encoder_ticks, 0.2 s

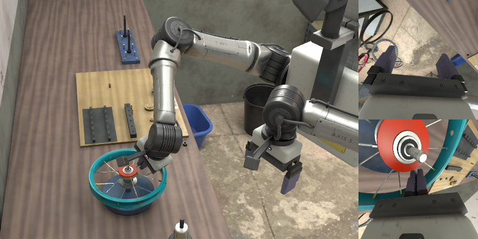R joints 115 25 -128 92 -83 91 53, 562 -238 935, -2 -52 -86, 7 -85 51, 2. L joints 122 32 -98 94 118 -97 62, 500 137 1140, 0 0 -100, 0 -100 0, 94. Torso joints 225. Base. Camera 1157 561 1830, -54 -60 -60, -77 64 5
3357,2337,587,3096,1104,3081,2656,2,3439,2412,931,3120,3389,942,2754,94,225,0,0,2048

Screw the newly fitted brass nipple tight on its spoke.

3309,2473,704,3083,1223,2976,2450,0,3440,2413,931,3121,3389,941,2754,94,224,0,0,2048
